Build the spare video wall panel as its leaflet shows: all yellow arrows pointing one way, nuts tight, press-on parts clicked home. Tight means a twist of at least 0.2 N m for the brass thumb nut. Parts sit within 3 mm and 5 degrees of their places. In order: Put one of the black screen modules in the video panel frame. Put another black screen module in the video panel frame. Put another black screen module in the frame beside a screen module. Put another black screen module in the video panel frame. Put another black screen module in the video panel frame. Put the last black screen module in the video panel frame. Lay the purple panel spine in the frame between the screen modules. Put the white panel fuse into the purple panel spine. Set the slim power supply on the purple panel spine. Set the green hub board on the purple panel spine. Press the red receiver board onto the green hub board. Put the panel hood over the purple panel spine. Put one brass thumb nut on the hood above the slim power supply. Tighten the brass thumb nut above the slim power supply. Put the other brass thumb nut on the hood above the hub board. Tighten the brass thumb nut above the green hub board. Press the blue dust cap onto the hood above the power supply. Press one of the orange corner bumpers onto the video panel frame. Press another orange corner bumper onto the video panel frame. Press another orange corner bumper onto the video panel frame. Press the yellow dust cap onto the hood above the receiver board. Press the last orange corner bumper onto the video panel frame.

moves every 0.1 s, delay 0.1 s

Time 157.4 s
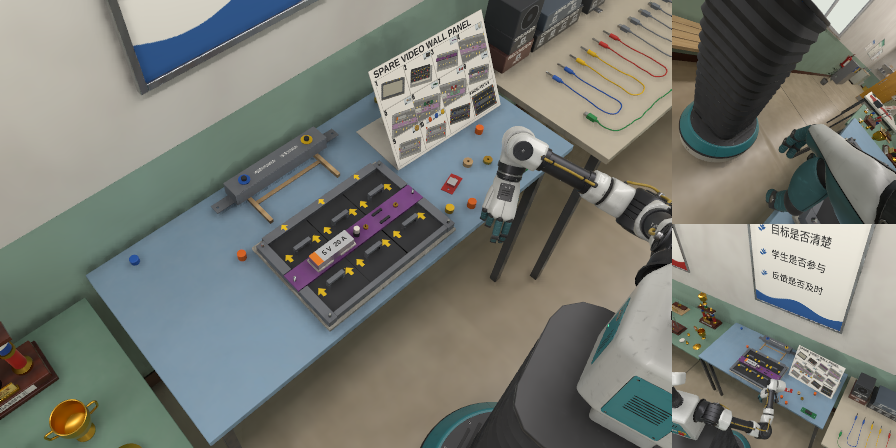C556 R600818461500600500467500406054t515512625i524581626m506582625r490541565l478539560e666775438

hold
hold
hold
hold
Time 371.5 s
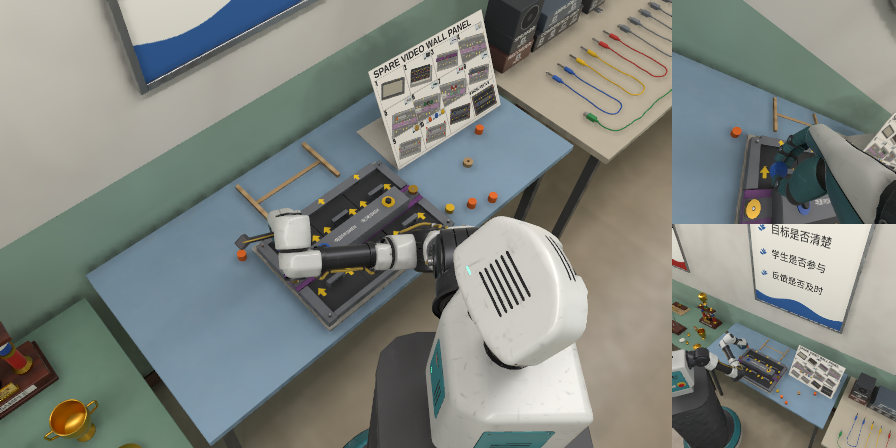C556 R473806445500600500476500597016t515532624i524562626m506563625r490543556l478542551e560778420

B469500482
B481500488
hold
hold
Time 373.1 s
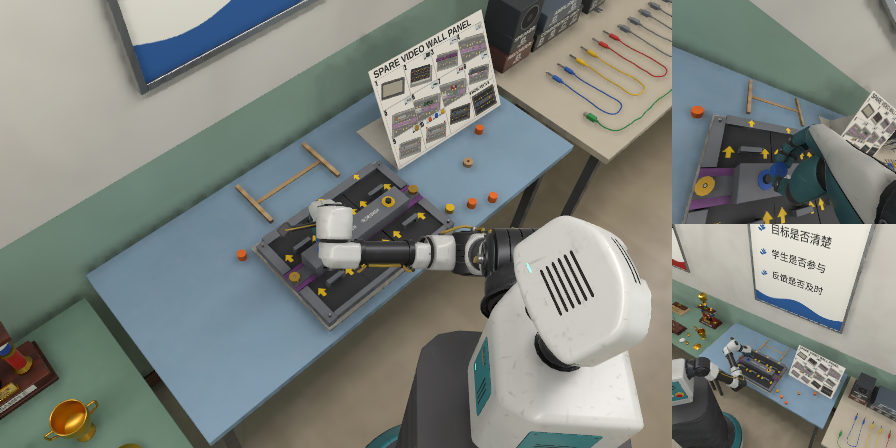C556 R487806449500600500481500598016t515532624i524562626m506563625r490543556l478542551e570779417

R500499499t504521493
hold
R500501499
R501506499
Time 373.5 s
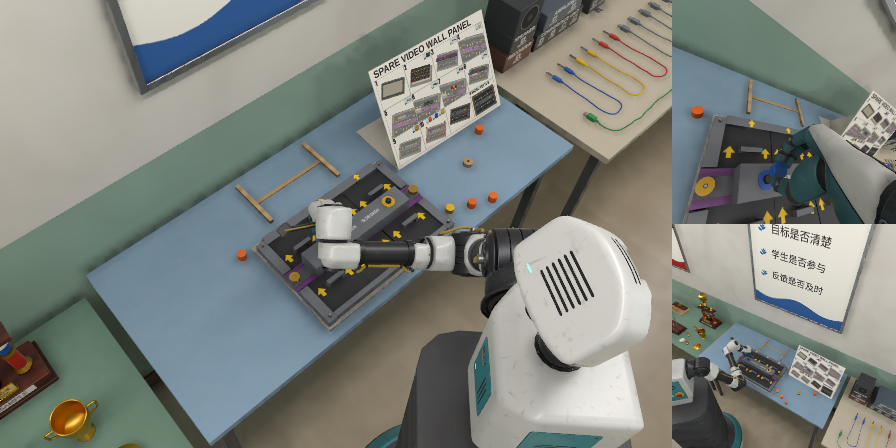C556 R487807449500600500481500598016t516531624i524562626m506562625r490543556l478542551e570780417

R503510498
R503511498
R503511499
R503511499
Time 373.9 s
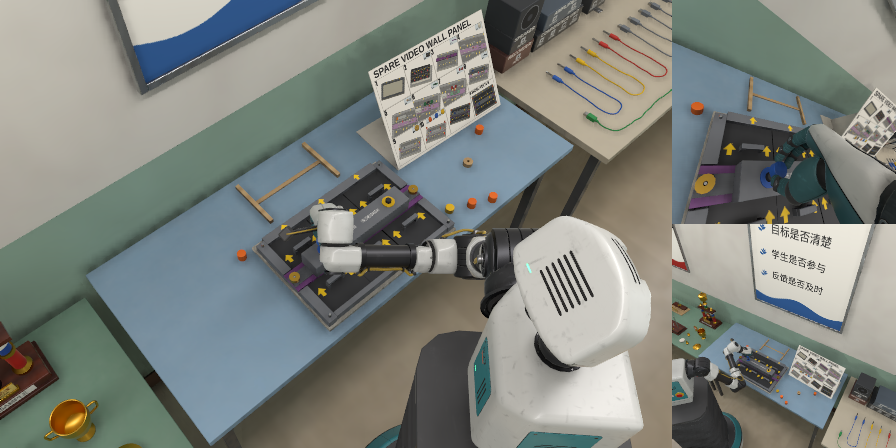C556 R488811449500600500481500598016t516531624i524562626m506562625r490543556l478542551e572781416

R503508499t501522492
hold
hold
hold
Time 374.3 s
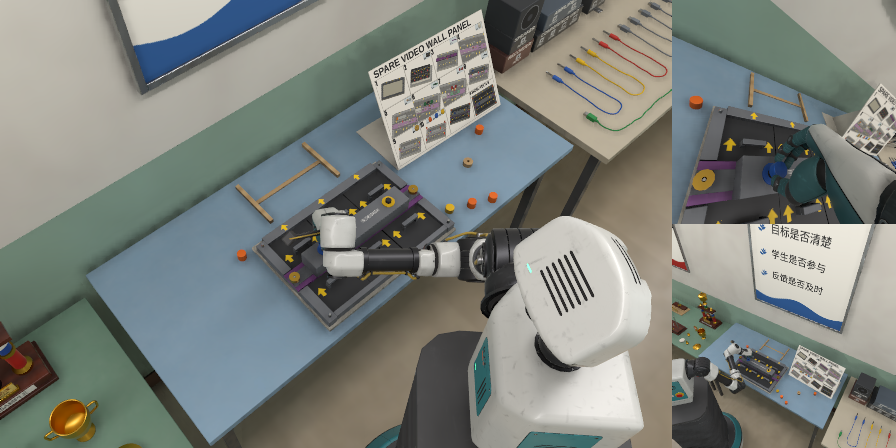C556 R489814449500600500481500598016t516531624i524562626m506562625r490543556l478542551e573781415

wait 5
R500499499
R500500499
R500502499
R500503499
R500503499
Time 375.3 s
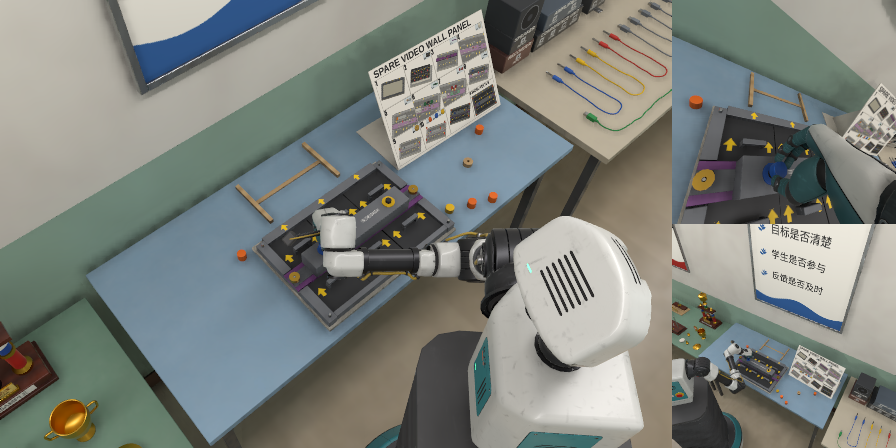C556 R489815449500600500481500598016t515531624i524562626m506562625r490543556l478542551e573781414

R500503499
R500503499
hold
R499500499
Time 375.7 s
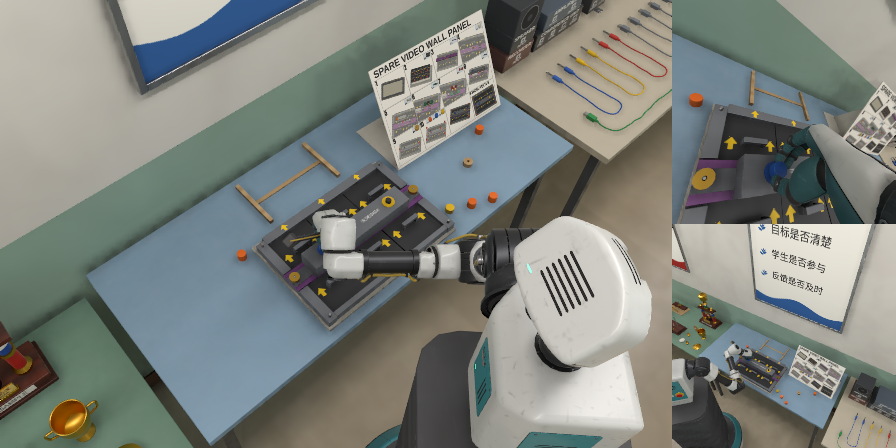C556 R489817449500600500481500598016t515531624i524562626m506562625r490543556l478542551e573782414

hold
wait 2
R500499499
R500500499
R500503499
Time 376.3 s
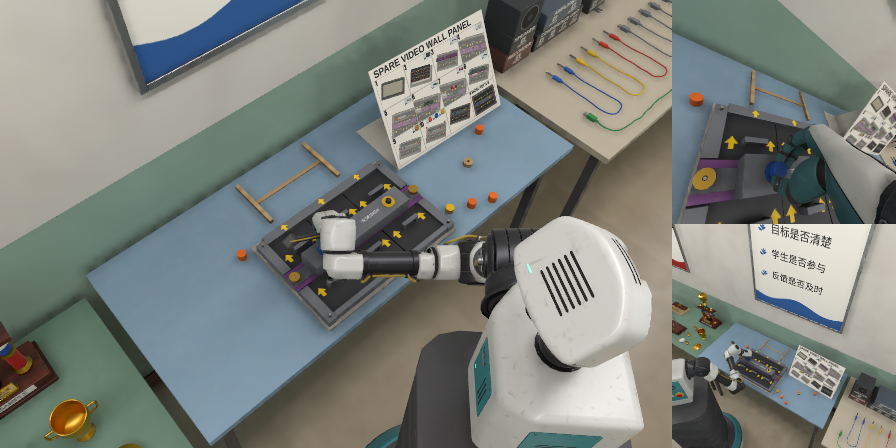C556 R489817449500600500481500598016t515531624i524562626m506562625r490543556l478542551e573782413

R500505499
R500506499
R500508499
R500508499t501522492i497486495m501492497
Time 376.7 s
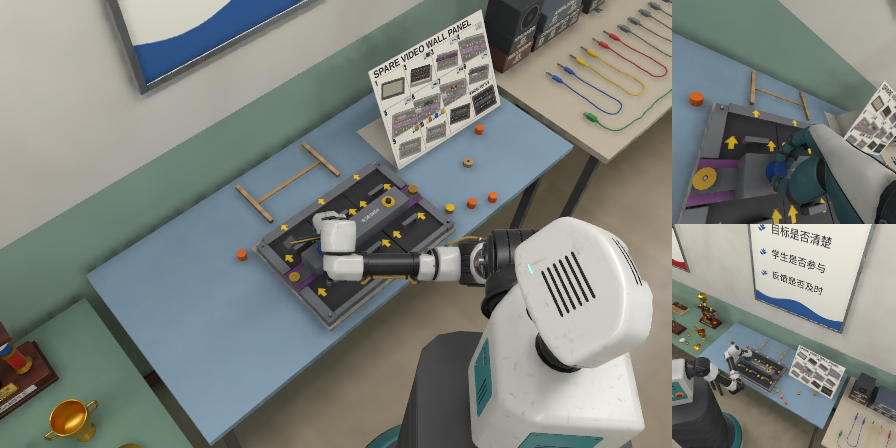C556 R489818449500600500481500598016t515531624i524562625m506562624r490543556l478542551e573782413

R500506500
R500503500
R500499499
R500497499
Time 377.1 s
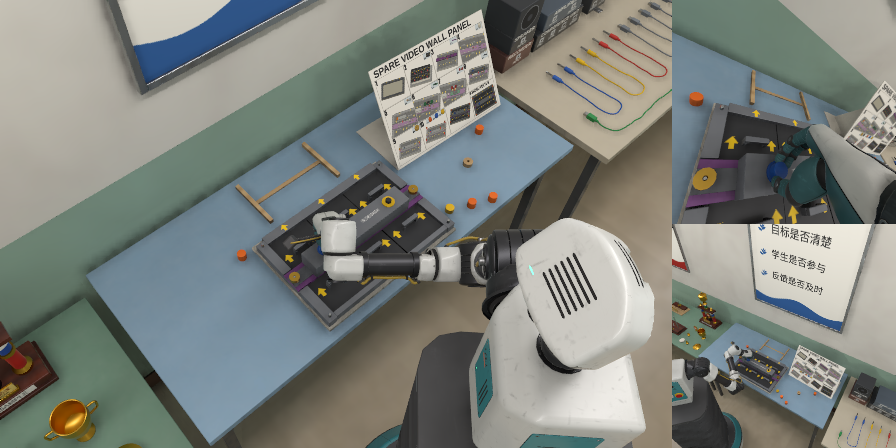C556 R489818449500600500481500598016t515530624i524562625m507562624r490543556l478542551e573782413

R500495499
hold
hold
hold
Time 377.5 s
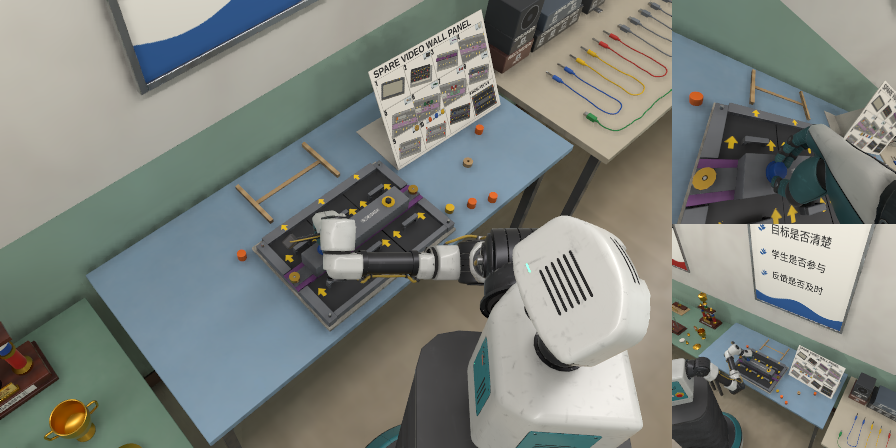C556 R489818449500600500481501598017t515530624i524562625m507562625r490543556l478542551e573782413

Rt501512497i499493498m500496499
R500495499t500499500i500499500m500499500
Rt500498500i500502500m500502500
Rt500496500i500504500m500504500
Rt500491499i500511499m500511499r500499502l500499501
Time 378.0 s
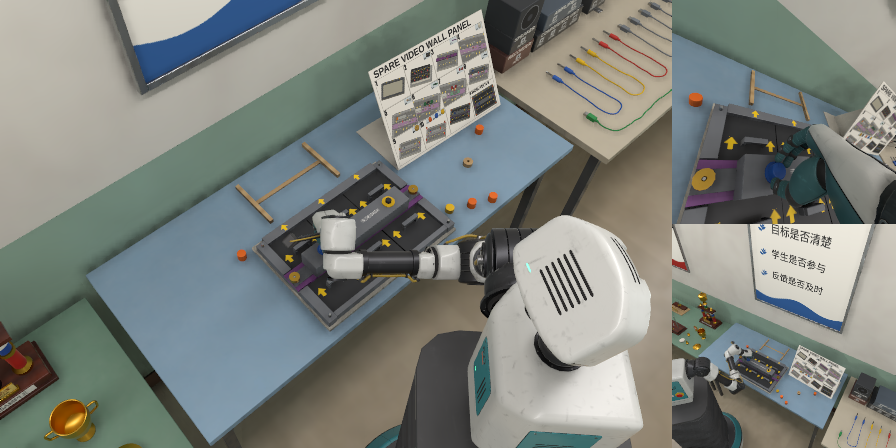C556 R489817449500600500481500598022t515527625i524564626m507565625r490543556l478542551e573782414

Rt500491500i500511500m500510500r500497503l501498505
Rt500494500i500507500r500498506l500499503
Rt500498500m499502500r500499504l501498503
Rl501498503
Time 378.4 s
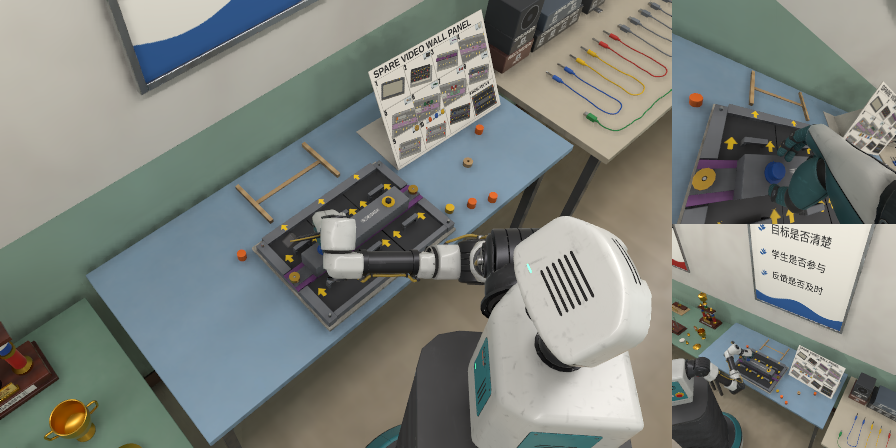C556 R489817449500600500481500598040t515519624i524574625m507574625r490540561l478540555e573782414

Rr500500502
R500494499r500500502l500500502
R500485499r500500502
R492481500500498500500r500500502l500500501
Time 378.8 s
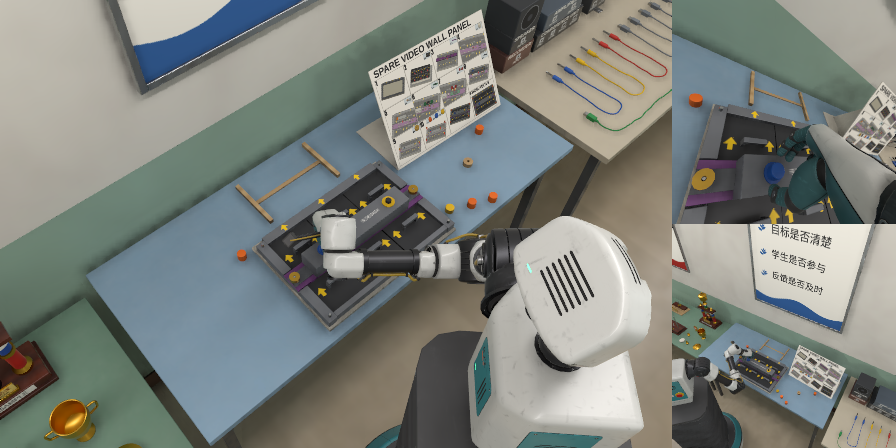C556 R489814449500600500481500598040t515519624i524574625m506574625r490540564l479539558e573781415

R478482501500494500500r500500502l500500501
R464488502500490500500l500500501
R454494503500488500500
R449498504501486500500
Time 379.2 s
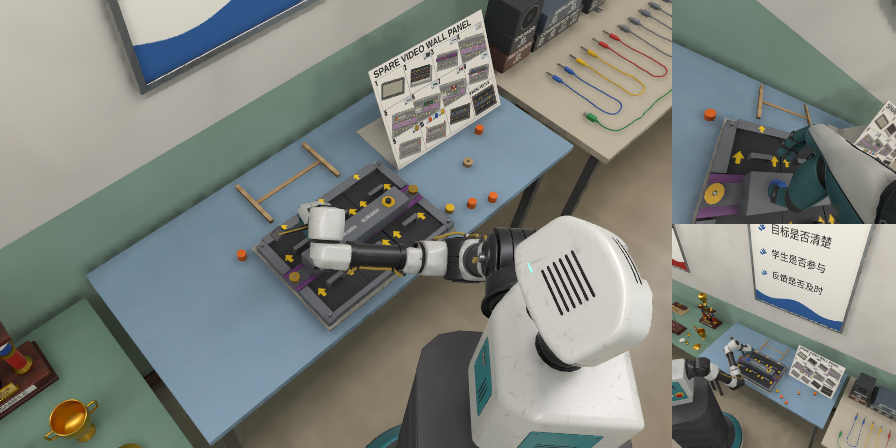C556 R476809450500600499468501595040t515519624i524574625m506574625r490540565l478539559e561782413

R449500504501486500500
R449500504500486501500
R449499505500485501500
R449499505501485501500
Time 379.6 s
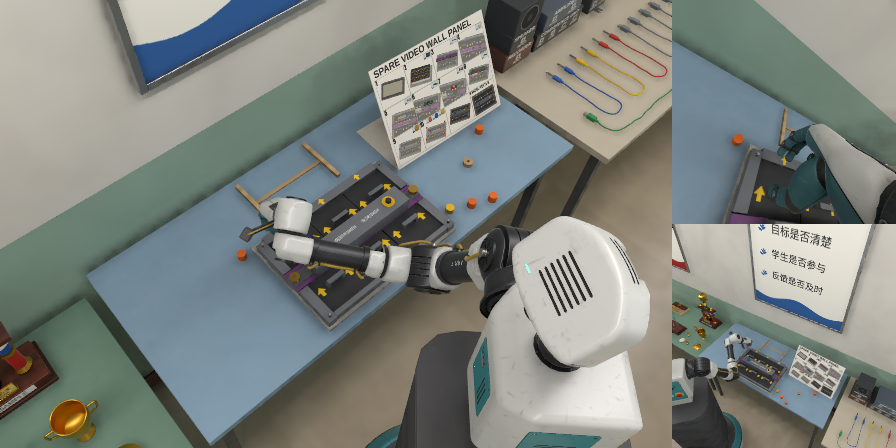C556 R454810453501600499449501586040t515519624i524574625m506574625r490540565l478539559e542780408

R449500504501486501500
R458509503501488501500
R473523502501492501500
R487531500500496501500
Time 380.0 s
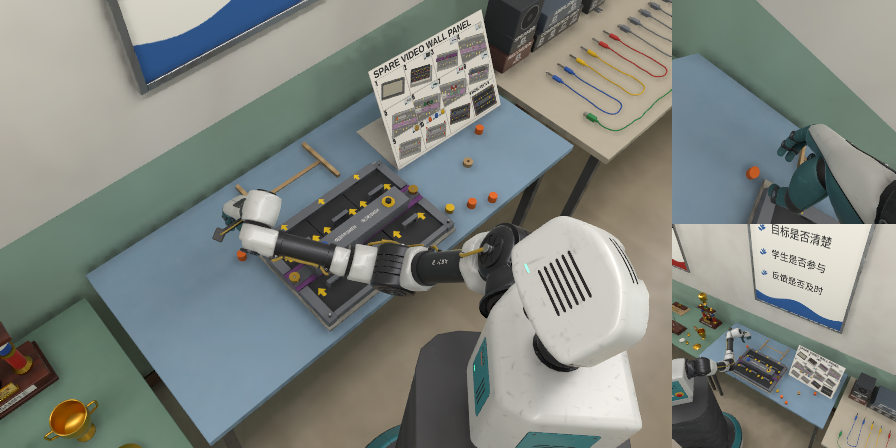C556 R436815455501600500435500576040t515519624i524574625m506575625r490540565l478539559e526774404

R496528500
R501518500
R502507499
hold
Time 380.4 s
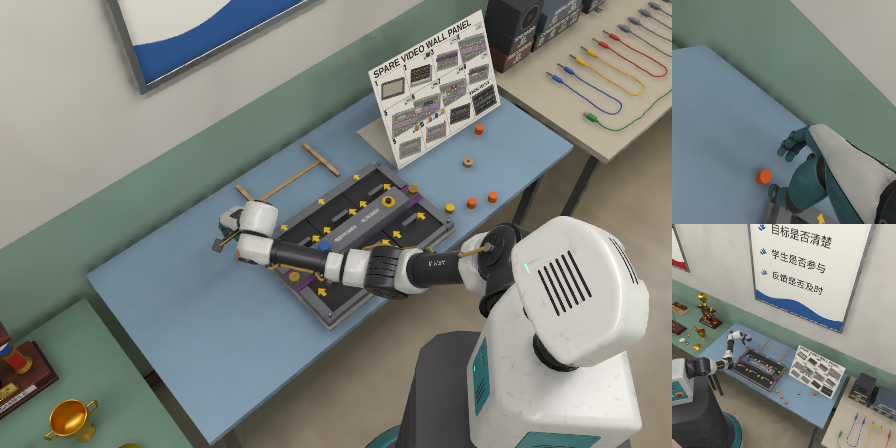C556 R435823455500600500434500576040t515519624i524574625m506575625r490540565l478539559e525773402

hold
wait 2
R502498499
hold
hold
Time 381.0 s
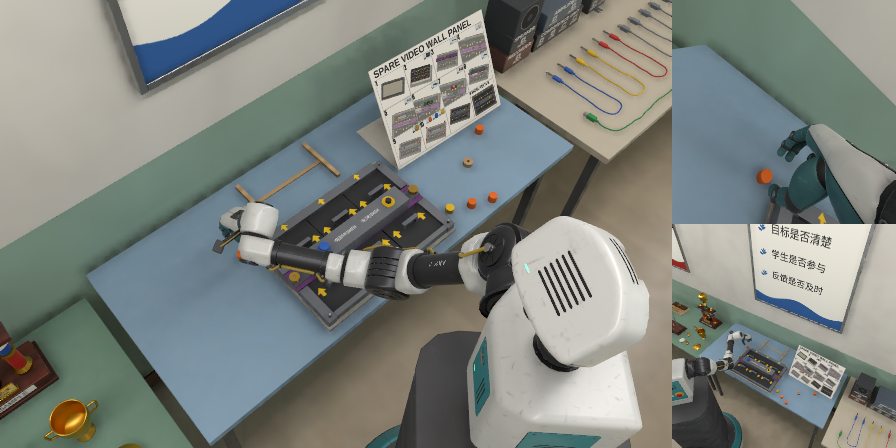C556 R435824455500600500435500576040t515519624i524574625m506575625r490540565l478539559e525774402

hold
R501507500
R501516501
R501522500
R501522500
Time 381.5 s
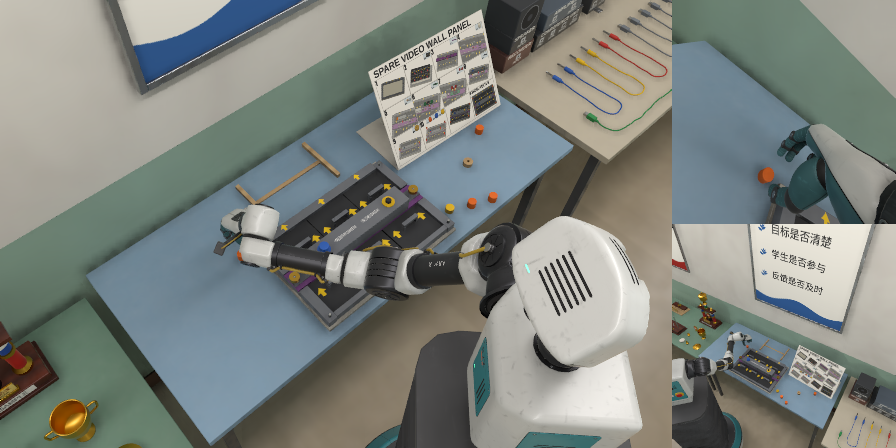C556 R435828456500600500435500576040t515519624i524574625m506575625r490540565l478539559e524773402

R501520499
R501515499
R501508499
hold
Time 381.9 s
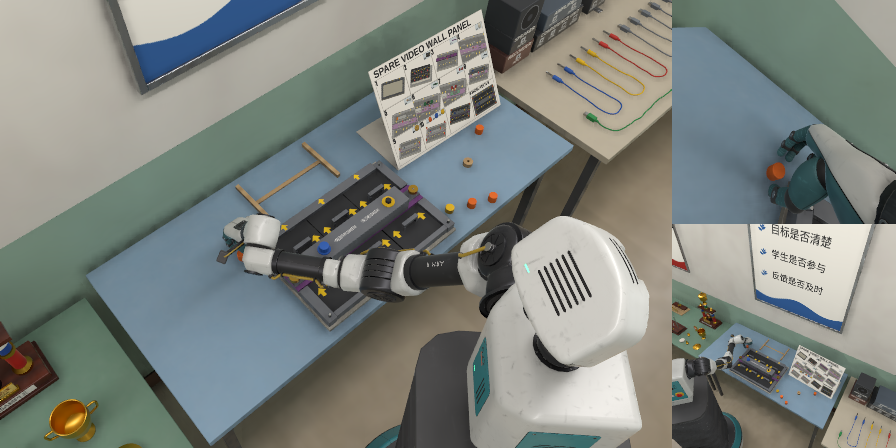C556 R436837456500600500435500576040t515519624i524574625m506575625r490540565l478539559e522772400

hold
hold
Rt500505500i500495500m500496500
hold
Ri500495500m500496500
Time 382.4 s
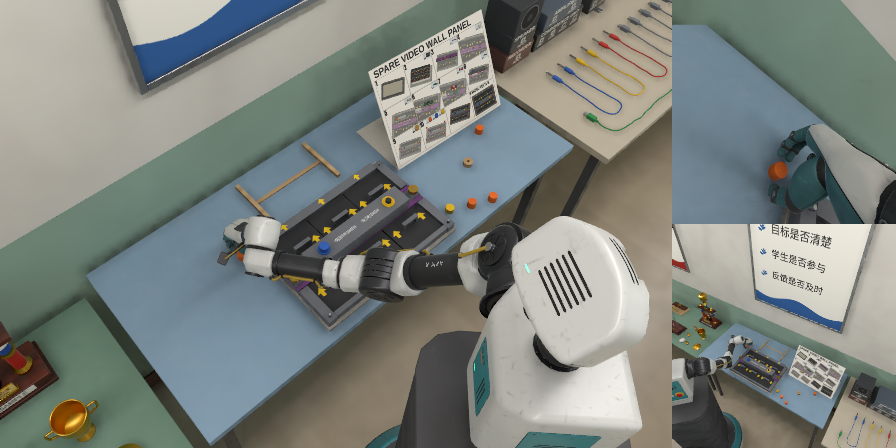C556 R435837456500600500435500576036t515521624i524572625m506572625r490540565l478539559e522772400

Rt500504500i500494500m500496500
Rm500496500
Rt500504500i500494500m500496500
Rt500504500i500494500m500496500
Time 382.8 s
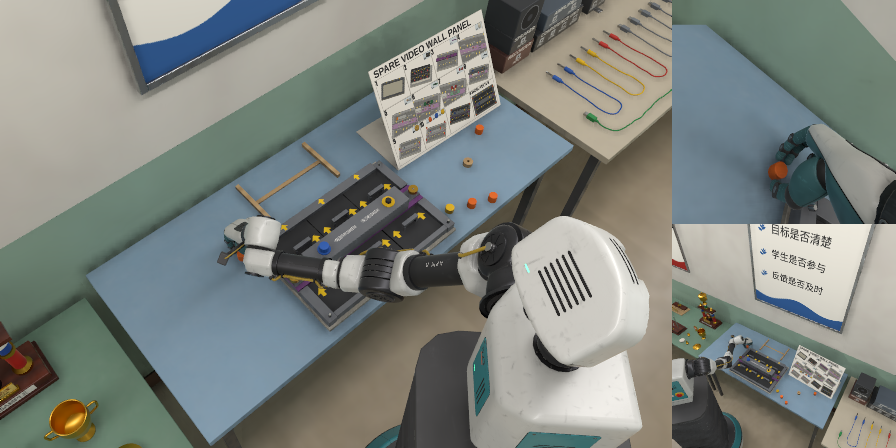C556 R435837456500600500435500576025t515526624i524565626m506567625r490540565l478539559e522772400

Rt500504500i499494500m500496500
Rt500504500m500496500
Rt500499500i499500499m500496500
Ri500500499m500496500
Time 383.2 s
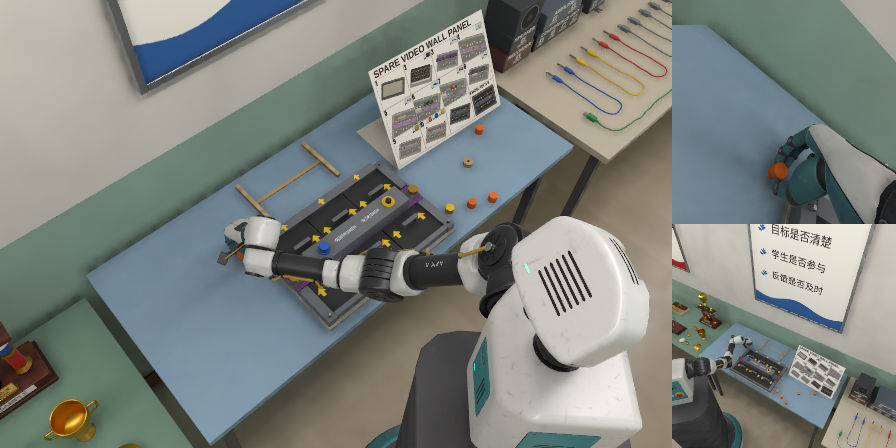C556 R435837456500600500435500576018t515528625i524561626m506562625r490540565l478539559e522772400

Rm500496500
Rt501508498i500496499m500499499
Rt502518495i499492498m500496497r500500498l501501498
Rr500500497
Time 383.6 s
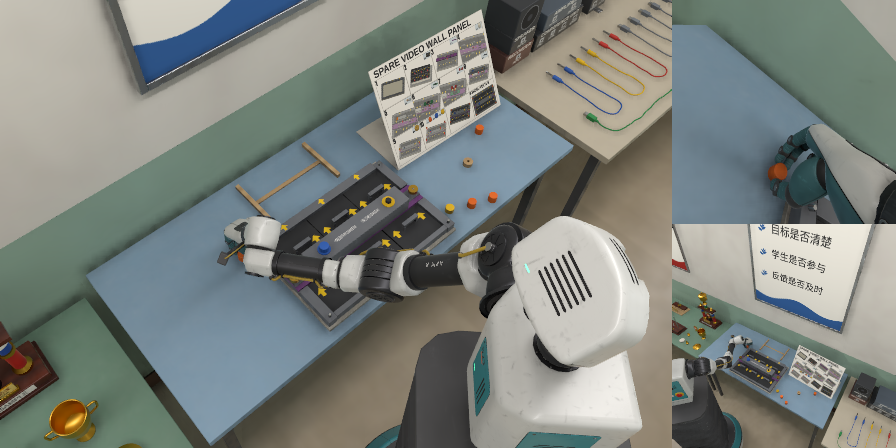C556 R435837456500600500435500576017t515528624i524561625m506560625r490540565l478539559e522772400

Rt501517495i498491497m500493497l501501497
R501493499t502519494i498489496m500491497r500500497
R501486499t502521493i498488496m499491496r500500497l500500498
R501476499l500500498
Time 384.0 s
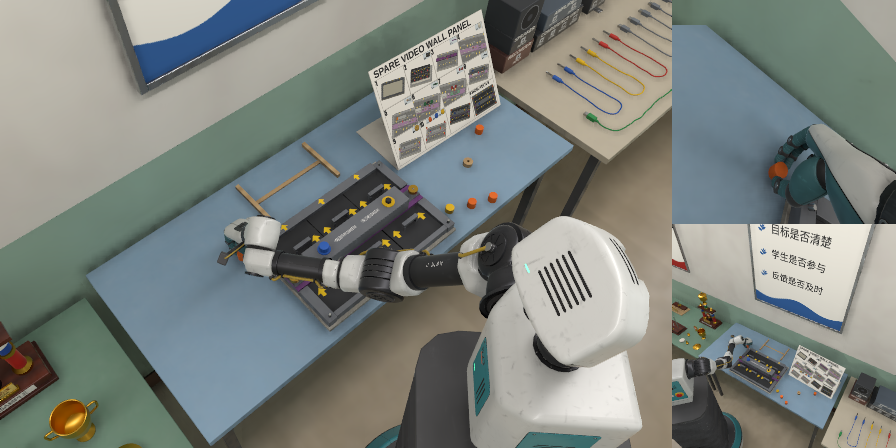C556 R435836456500600500435500576015t515530624i524560625m506560625r490540562l479540556e523773401

R501468499r500500497l500500498
R507465500l500501498
R517466503t503522493m500491496r500501497l500501498
R527476504t503525491i497487495m500489495l500501498
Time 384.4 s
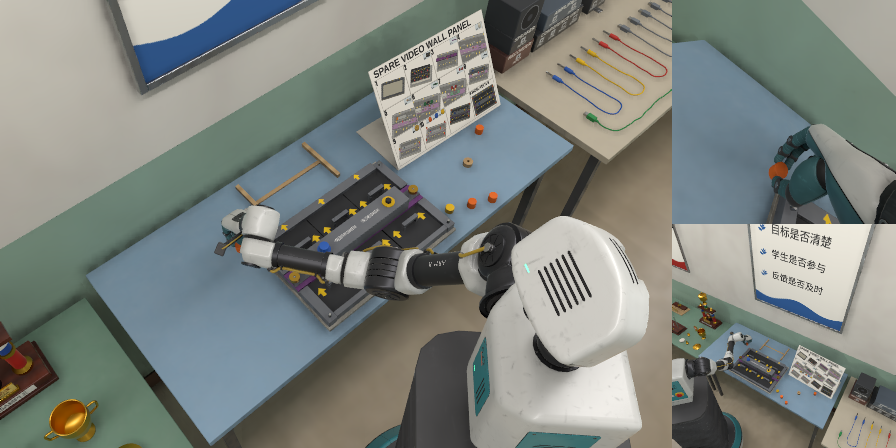C556 R437824456500600500435500576015t515530624i524560625m505560624r491540559l479540553e528775404

R533487506t503528489i497485494m500488494
R529500504t503529488m500487494r499501499l500501499
R518509503
R507509500t503525490i497486494m500489495r499501499
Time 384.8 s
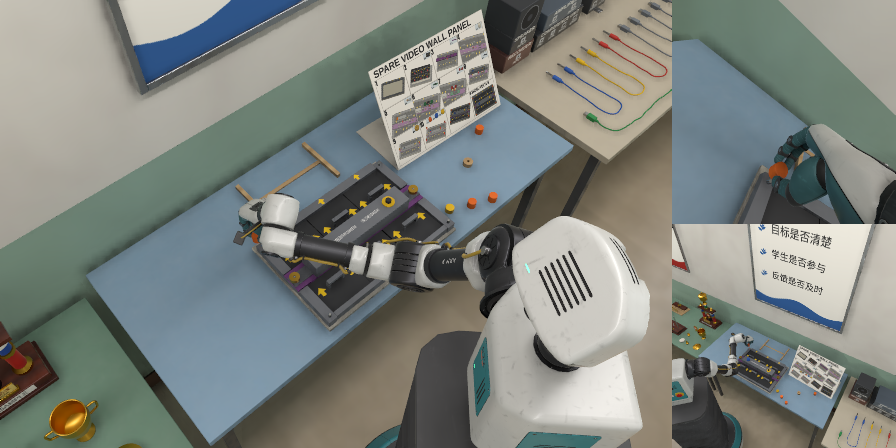C556 R449820458500600500435500576014t514531624i525560625m506560624r490541557l478542551e540778409

R502505499t502519494i497489496m500491497r500501499
Rr500502499
Rm500491496
Rt503520493
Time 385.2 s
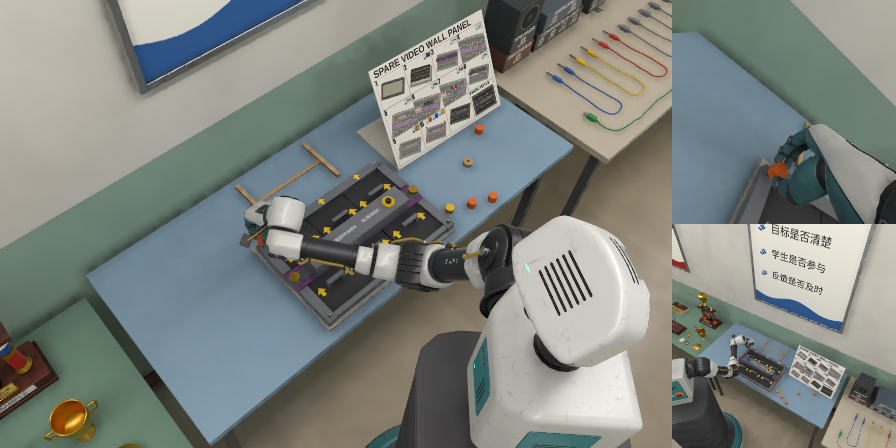C556 R450823458500600500435500576015t514530624i524560625m506560625r490543556l478542551e541779409

hold
R500502500
R500505500
R500504500
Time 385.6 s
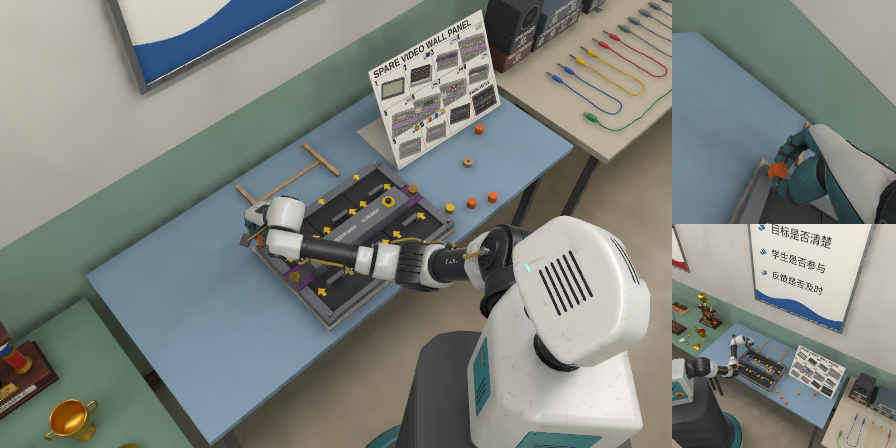C556 R450824459500600500435500576015t515530624i524560625m507560625r490543556l478542551e540779409

R500502500
R500502499
R501502499
R501502499
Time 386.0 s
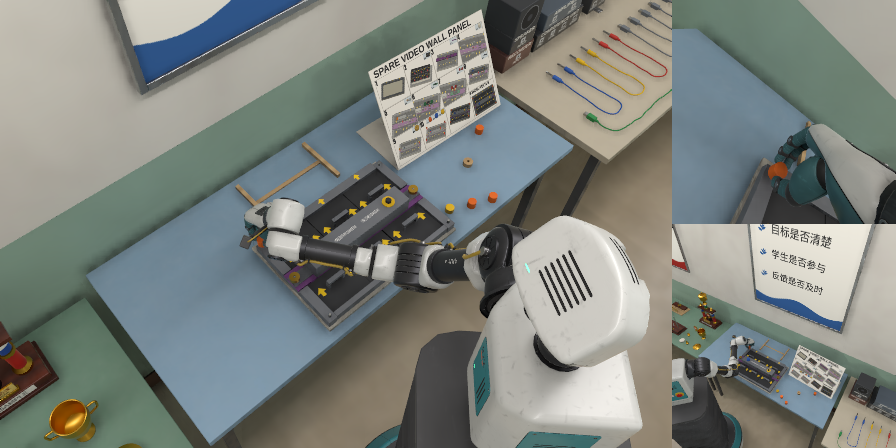C556 R449826459500600500435500576015t515530624i524560625m507560625r490543556l478542551e540779408

R501503499
Rt502524492i498487495m499490495
Rt502521493i498488496m499492496
hold
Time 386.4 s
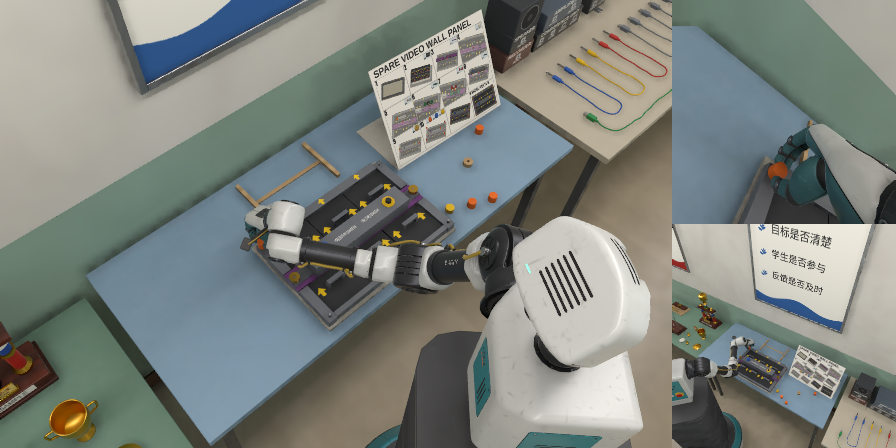C556 R449828459500600500435500576015t515530624i524560625m506560625r490543556l478542551e540779408

hold
R501499500
R501501500
R501504500
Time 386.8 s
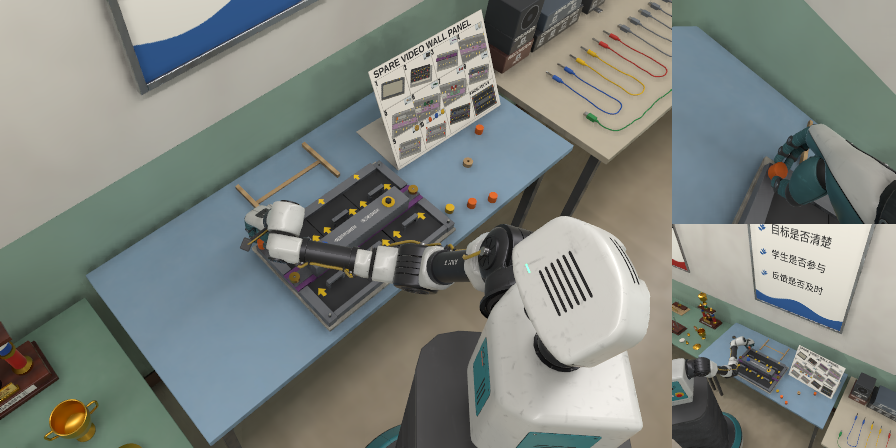C556 R449828459500600500435500576015t515530624i524560625m506560624r490543556l478542551e540779408

R501507500t502524492i497487495m500491496
R501510500t503527490i497486494m500490495
R501513499t503530488i497485494m500489495
R501513499500500499500
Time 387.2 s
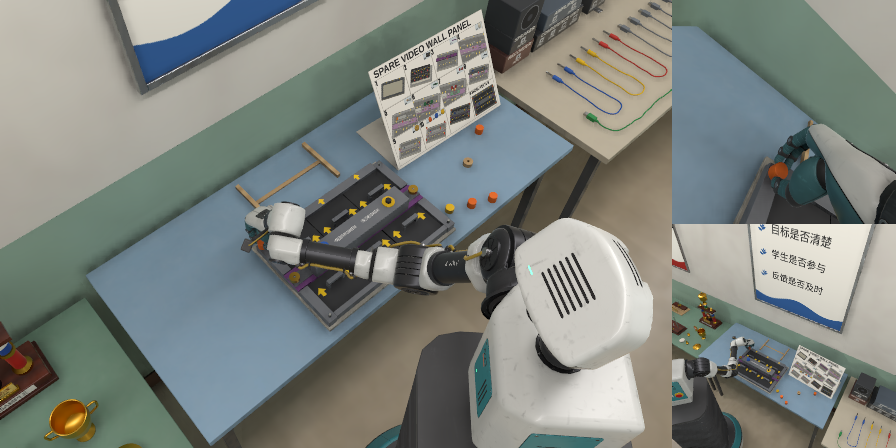C556 R449829459499600500434499576014t515529624i524559625m506559624r490543556l478542551e539779408

R501511500i497487495m499489495
R501507500t504531488
R501502500
R501498500
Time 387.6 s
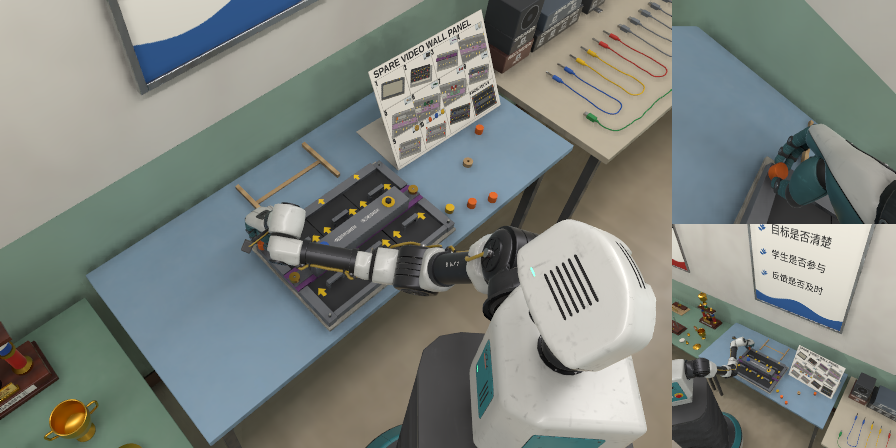C556 R449829459499600500434499575014t515529624i523559625m506558624r490543556l478542551e539779408

R501495500
R501495500
hold
hold
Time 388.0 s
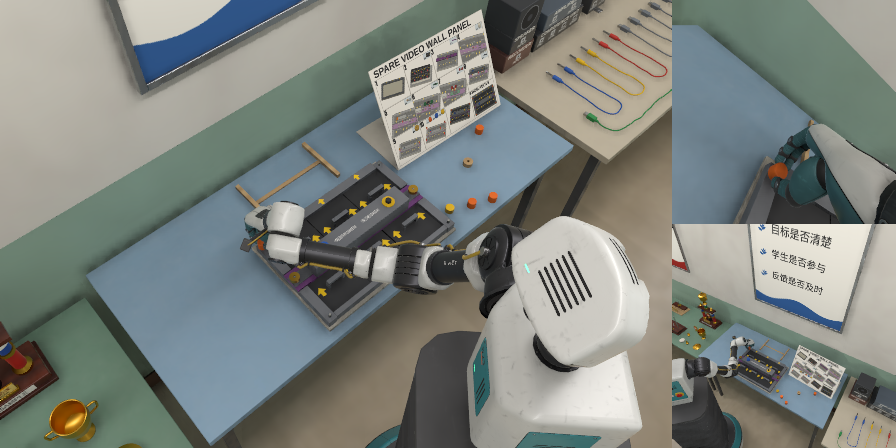C556 R449828459500600500434500575014t515530624i523560625m506559624r490543556l478542551e540779408

R501495500t502516495i499492497m500494497
Rt500499500i500499500m500499500
Rt500497500i500502500m500502500
Rt500496500i499504500m500504500
Rt500492500i500511500m500511500r500499502l500499501
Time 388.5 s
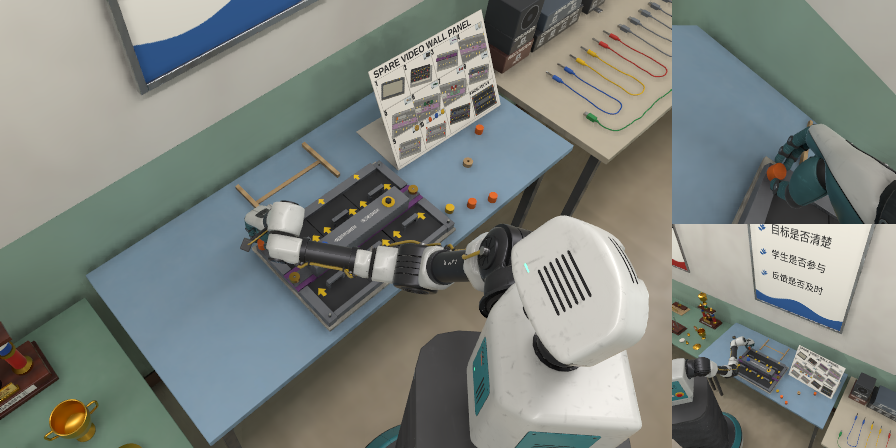C556 R449827459500600500434500576021t515526624i523562625m506561624r490543556l478542551e540779408

Rt500491500i500512500m500512501r500496504l500500503
Rt500494500m500509501r500499505l500499503
Rt500498500m500505501r500499503l501498506
Rt500501500i501501500r500501504
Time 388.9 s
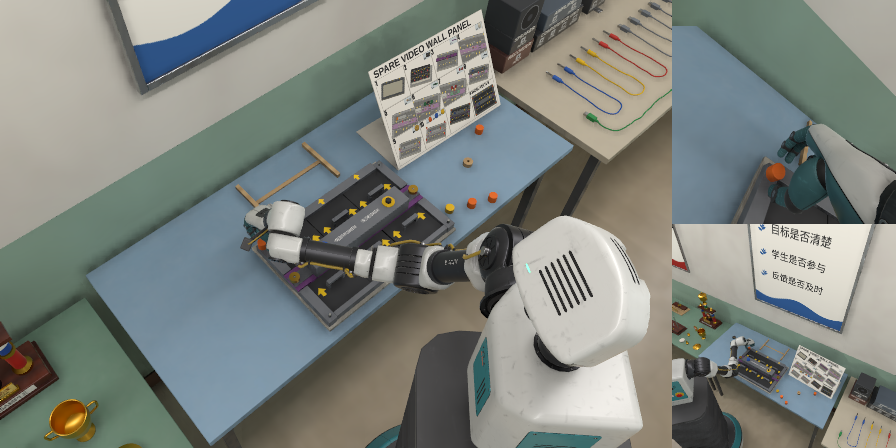C556 R449827459500600500434500576040t515518624i523574625m506573625r490541560l478540555e540779408

Rl500500503
R501494499r500500503l500500502
R501485499r500500502
R501475499
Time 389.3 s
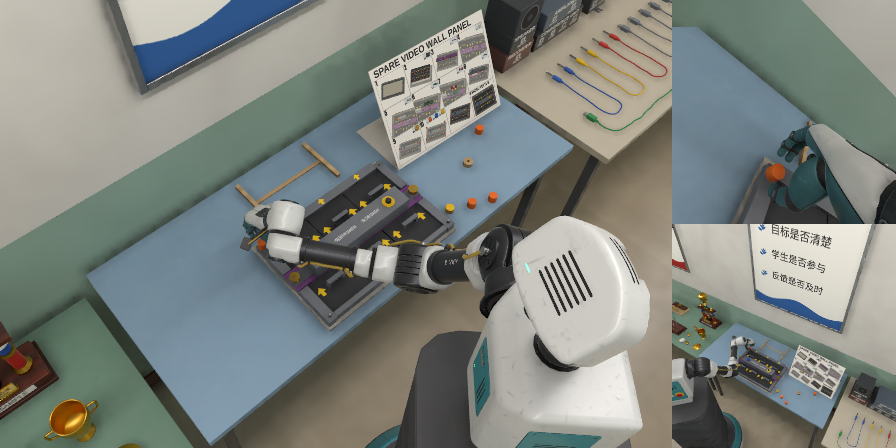C556 R449825459500600500435500576040t515519624i524574625m506574626r490541564l478539559e540779409

R501467499r500499501
R508466498500503500500r500499501
R521469498500507500500r500499501
R534479497500512500500
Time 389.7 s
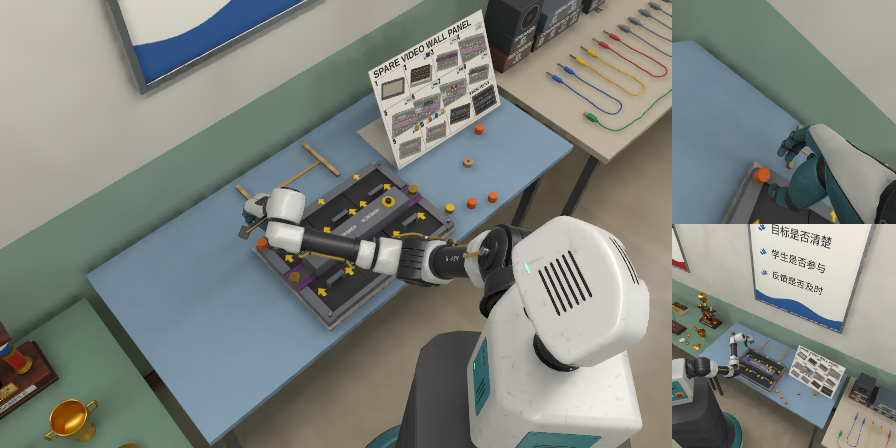C556 R453812459500600500438499579040t515519624i524574625m506574626r490540565l478539559e544778413

R544489497500516500500
R547497497499518499500
R545499498499518499500
R537499498500515500500
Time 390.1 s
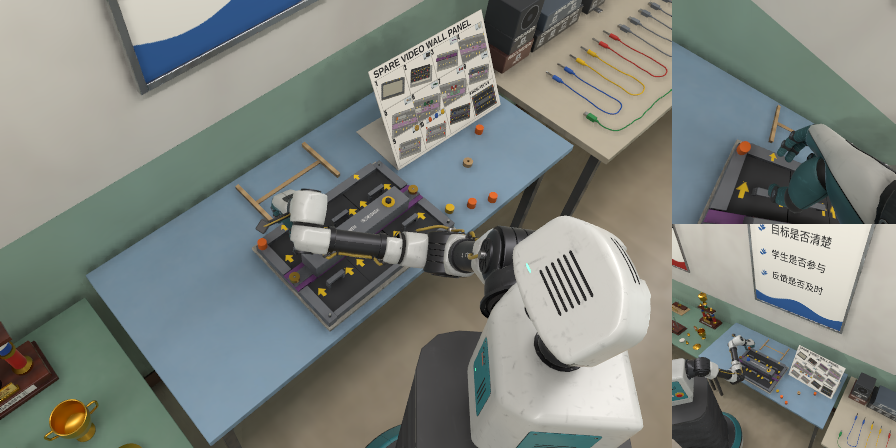C556 R471810458500600500459500591040t515519624i524574625m506574626r490540566l478539559e559778418

R528499498500511500500
R517499498500506499500
R507499499500503499500
hold
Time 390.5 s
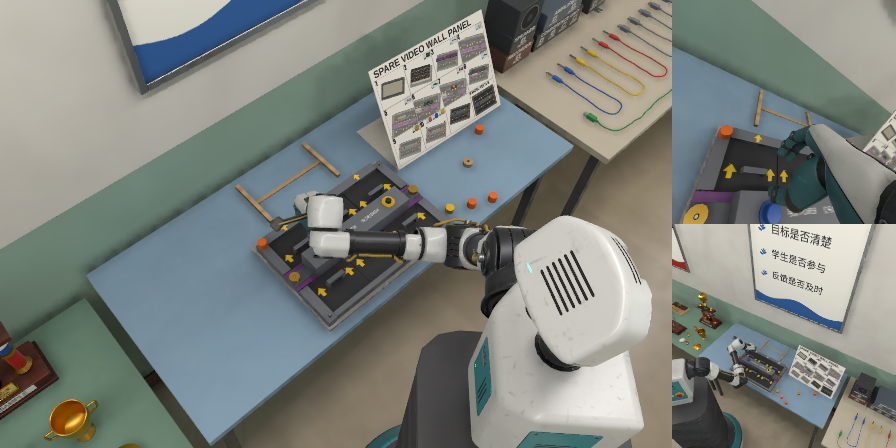C556 R479810457499600500469499595040t515519624i524574625m506574626r490540566l478539559e566777421

hold
hold
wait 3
R499499499
hold
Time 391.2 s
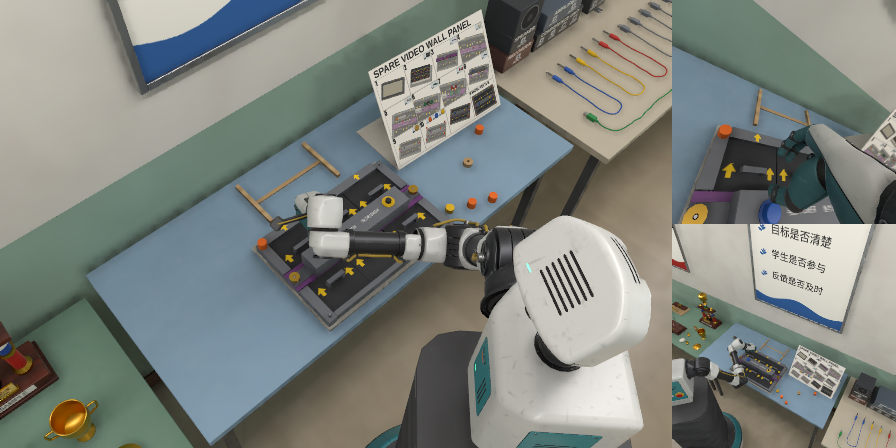C556 R479810457500600500469500595040t515519624i524574625m506574626r490540566l478539559e566777420

hold
hold
B499499499
B497497498
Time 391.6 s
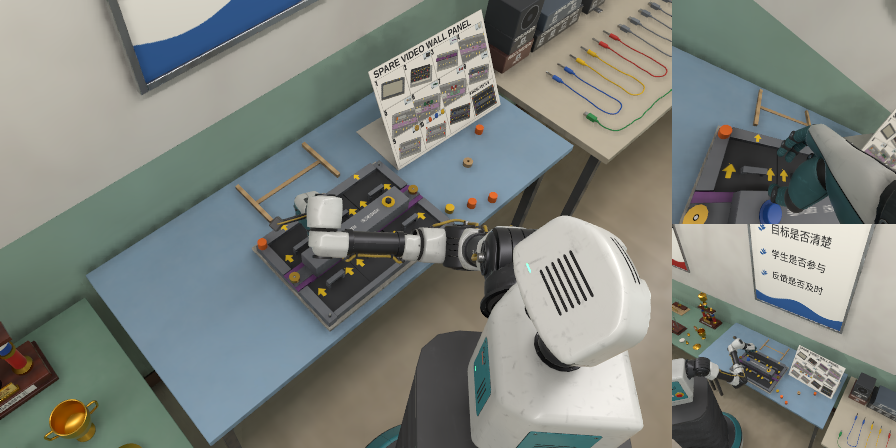C556 R479810458500600500469500595040t515519624i524574625m506574626r490540566l478539559e566777420

B494493496
B491490494
B487486492
B484483490
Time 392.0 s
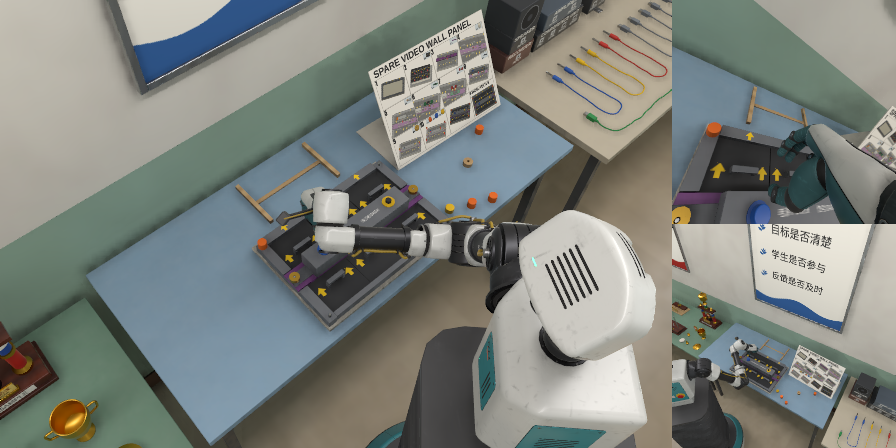C556 R485810463500600500471500596040t515519624i524574625m506574626r490540566l478539559e572777425

B482480488
B479478487
R500498498 B476475486
B475473484
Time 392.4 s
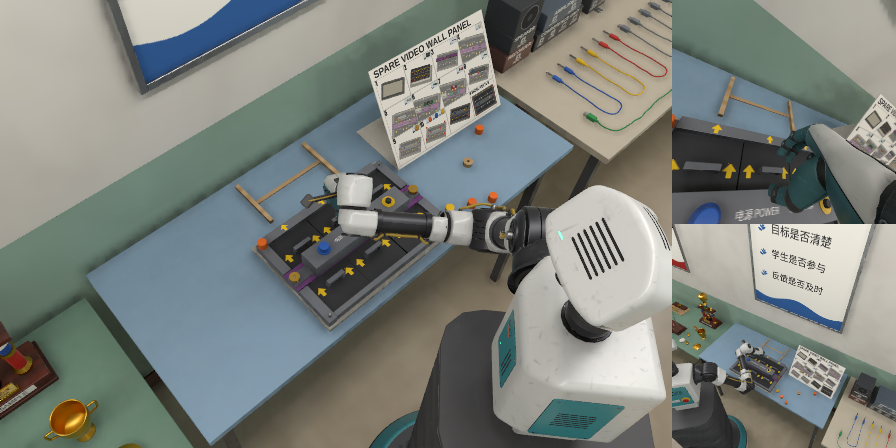C556 R501810475500600500475500597040t515519624i524574625m506574626r490540566l478539559e586777433

B474472483
B472470482
B471469481
B470468481
